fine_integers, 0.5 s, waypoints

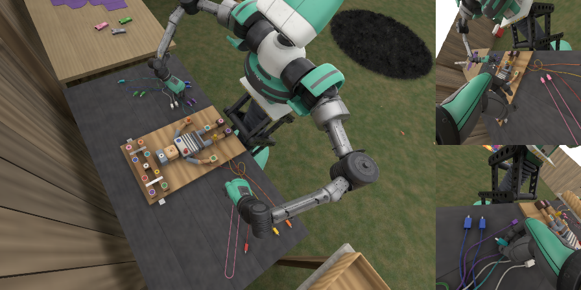R 324 -307 4, -4 -4 -100, -62 78 0, 1, tips 23 35 125, 20 58 126, 5 44 116, -9 32 67, -20 35 61. L 461 336 222, 17 -11 -98, 52 86 0, 9, tips 21 -30 124, 21 -63 125, 5 -44 116, -9 -33 67, -20 -34 60. Base. Camera 671 409 928, -34 -33 -88, -83 55 12
32364,-30725,371,10207,-29142,311,127,2278,3498,12468,2015,5829,12569,479,4421,11600,-949,3243,6743,-1970,3451,6064,46081,33610,22187,7893,28341,-856,887,2148,-3000,12447,2102,-6339,12503,455,-4434,11588,-887,-3287,6683,-1967,-3445,6023,0,0,0

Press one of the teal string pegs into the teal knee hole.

32346,-30724,410,10207,-29142,311,1029,2279,2945,12443,2016,6385,12556,478,4427,11600,-978,3242,6746,-1915,3423,6140,46060,33621,22156,7893,28343,-857,926,2177,-2958,12445,2104,-6346,12502,454,-4441,11587,-885,-3286,6753,-1905,-3455,6015,-1,-3,1
